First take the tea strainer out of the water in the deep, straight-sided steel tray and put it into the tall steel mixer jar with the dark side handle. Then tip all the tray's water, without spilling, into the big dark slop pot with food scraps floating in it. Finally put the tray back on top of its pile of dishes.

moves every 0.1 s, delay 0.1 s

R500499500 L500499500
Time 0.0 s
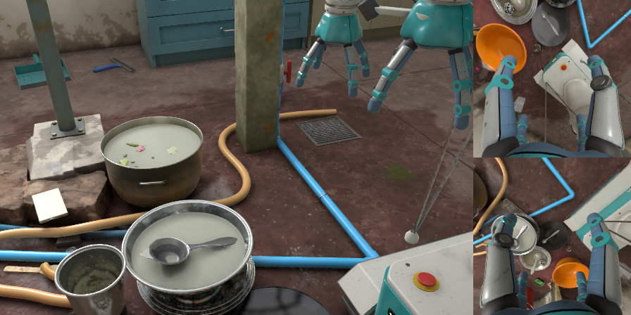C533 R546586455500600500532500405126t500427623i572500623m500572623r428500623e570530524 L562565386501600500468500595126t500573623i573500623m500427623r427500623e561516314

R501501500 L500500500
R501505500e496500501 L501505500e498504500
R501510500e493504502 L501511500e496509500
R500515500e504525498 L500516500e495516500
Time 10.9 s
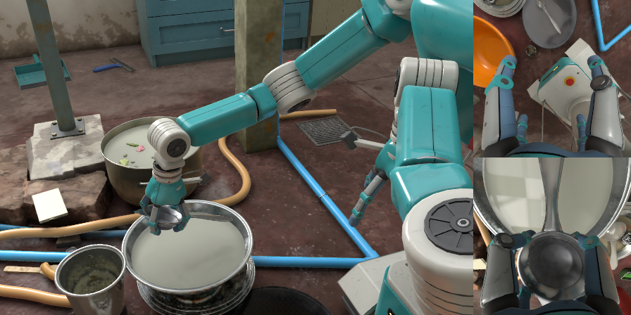C533 R456662437483598495464489407055t500460622i529500621m500529621r470500621e527601474 L562614386501600501468500595126t500573623i573500623m500427623r427500623e546569316

R487467496494503517500i488497498m499490498r513497497
R485471494494503517500i488497497m499490497r513497496
R484475493494502517500i488497497m499490497r514497496
R483478493495502517500i488497497m499490497r514497496
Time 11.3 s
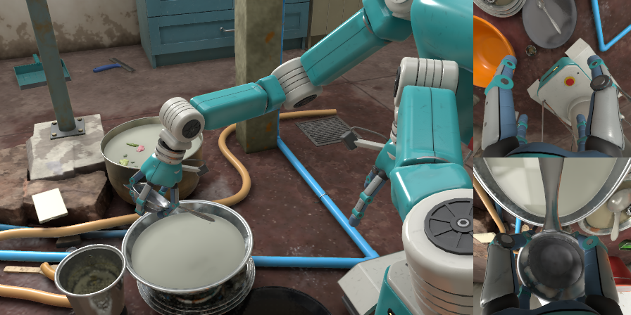C533 R450648435458590488466472410055t500460622i530500621m500528621r470500621e532601482 L562614386501600501468500595126t500573623i573500623m500427623r427500623e546569316

R482480492495503517500i488497497m499491497r513497496
R481481491494503516500i488497498m499491498r513497497
R480483491494502516500i488497498m499491498r513497497e506509491
R479484489495502517500i488497498m499491498r513497497e505510487
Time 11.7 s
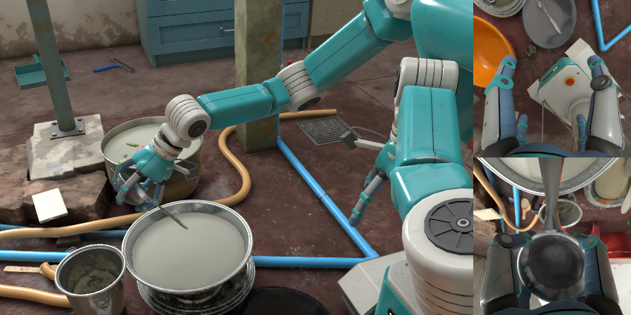C533 R441640431436575483471456415055t500460622i530500621m500528621r470500621e534603482 L562614386501600501468500595126t500573623i573500623m500427623r427500623e546569316

R479486488495503517500i488496497m499491498r514496496
R479487488494503517500i487496497m499491498r514496496
R479489488494502517500i487496497m499491498r514496496
R479492488495502517500i488496497m499491498r513496496
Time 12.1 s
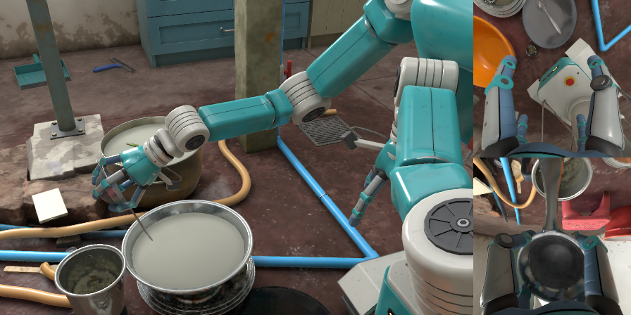C533 R431634426419555481480443420055t500460622i530500622m500528622r470500622e536607476 L562614386501600501468500595126t500573623i573500623m500427623r427500623e546569316

R480495488495503517500i488496497m499491498r513496496
R484499489495503516500i488496497m499491498r513496496
R488502490495502514500i488496497m499491498r513496496
R491502492497501510500i488496497m499492498r513496496
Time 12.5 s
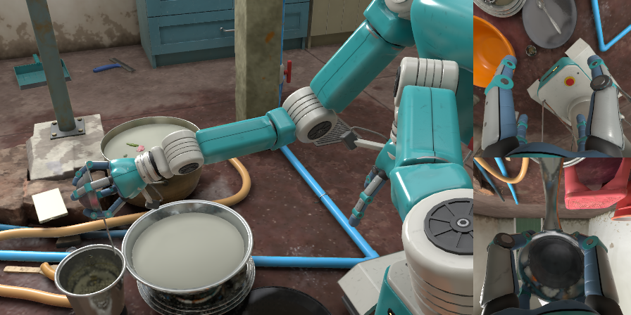C533 R422632422407532481492434426055t500460622i530500621m500528622r470500621e537611464 L562614386501600501468500595126t500573623i573500623m500427623r427500623e546569316

R495501495498501506500i489496498m499492498r513496497
R499500498499500503500i489496498m499492498r513496497
Ri489496498m499492498r513496497
Ri488495497m499492498r514496496
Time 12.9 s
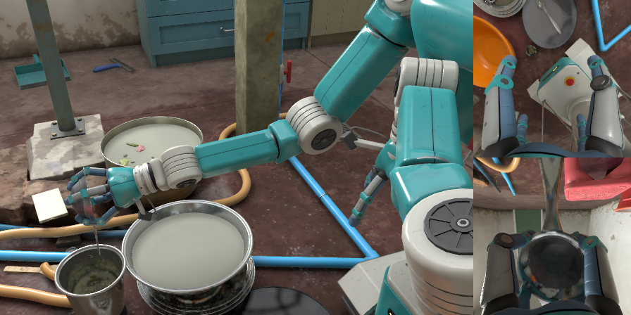C533 R420633420405524481497431427055t500460622i530500622m500528622r470500622e539613455 L562614386501600501468500595126t500573623i573500623m500427623r427500623e546569316

Ri488495497m499492498r514495496
Ri488495497m499492498r513495496
R500502500i489495497m499492498r513495496
R500508500500500499500i489495497m499492498r513495496
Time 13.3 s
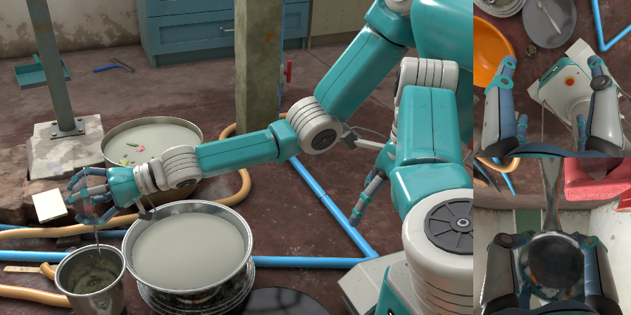C533 R420634420405524481497431427055t500460622i530500621m500528622r470500621e539613455 L562614386501600501468500595126t500573623i573500623m500427623r427500623e546569316

R501517500500500498500i489495498m499493498r513495496
R502525500501500497500i489495498m499493498r513495496
R502531500501500497500i489495498m499493498r513495496
R502534500501500497500i489495498m499493499r513495497
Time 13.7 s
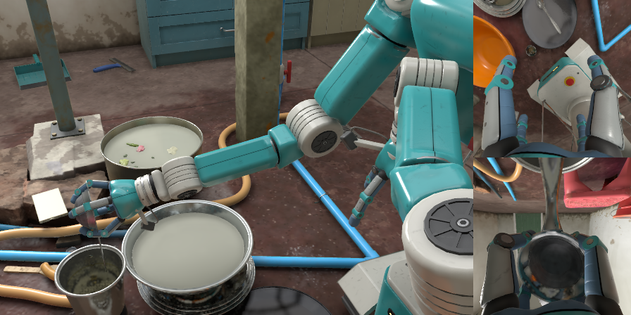C533 R420643420405527482495432427055t500460622i530500621m500529622r470500621e538613452 L562614386501600501468500595126t500573623i573500623m500427623r427500623e546569316

R502534500501500496500i489495498m499493499r513495497
R502531500500500496500i488495498m499493499r513495497
R502523499500500497500i488495497m499493498r513495496
R502516499i488495497m499493498r513495496
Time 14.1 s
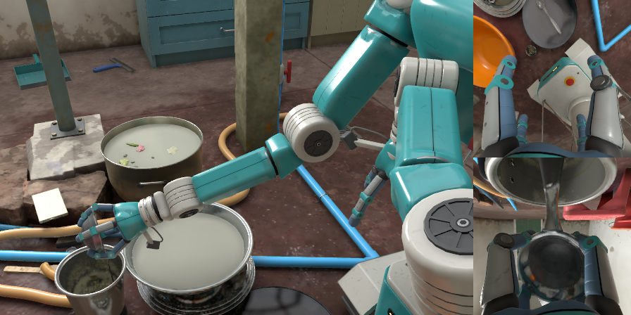C533 R420658421407532482491433426056t500460622i530500622m500529622r470500622e535610443 L562614386501600501468500595126t500573623i573500623m500427623r427500623e546569316

R500512500i488494497m499493498r513495496
R500510499i489494498m499493499r513494497
R501508500500500499500i489494498m499493499r513494497
R501505500t500508499i492497499m499495499r510497498
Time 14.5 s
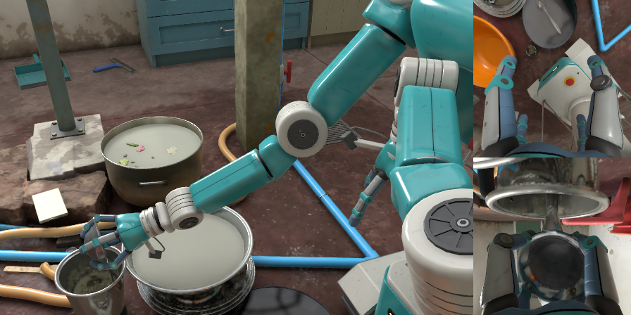C533 R420665420407533482491433426056t500460622i530500622m500529622r470500622e529605438 L562614386501600501468500595126t500573623i573500623m500427623r427500623e546569316

R500501499500500500500t500503499i497499499m500498499r504499499
R500498499t500499500i501500500m500501500r499500500
Rt500498500i501500500m500502500r498500500
Rt500497500i502500500m500503500r497500500
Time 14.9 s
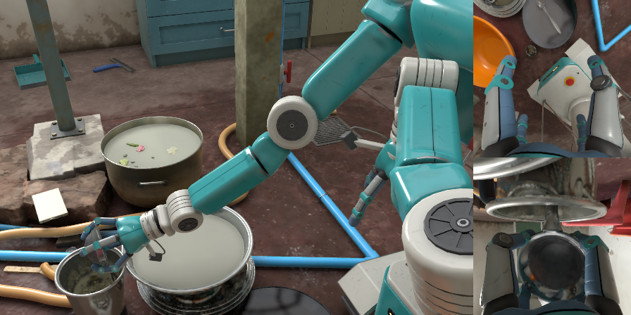C533 R420666420407533482490433426059t500458622i532500622m500530622r468500622e525602438 L562614386501600501468500595126t500573623i573500623m500427623r427500623e546569316

Rt500497500i503500500m500504500r497500500
Rt500488501i518500501m500519501r482500501
Rt500481500i530500500m500528501r472500500
Rt500484500i524500500m500523500r477500500
